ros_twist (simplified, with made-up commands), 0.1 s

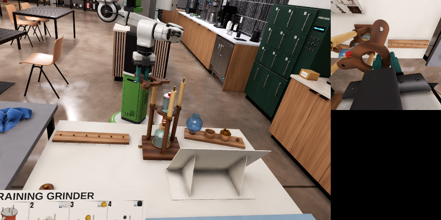R 564 347 443, 0 0 -100, 66 -75 0, 25. Base. Camera 1464 766 818, -85 -26 -47, -37 92 15

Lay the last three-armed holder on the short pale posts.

twist: {linear: {x: -0.085, y: 0.112, z: 0.098}, angular: {x: -0.03, y: -0.02, z: 0.78}}
gripper: {position: 0.000}
cmd_vel: {linear: {x: 0.000, y: 0.000}, angular: {z: 0.00}}
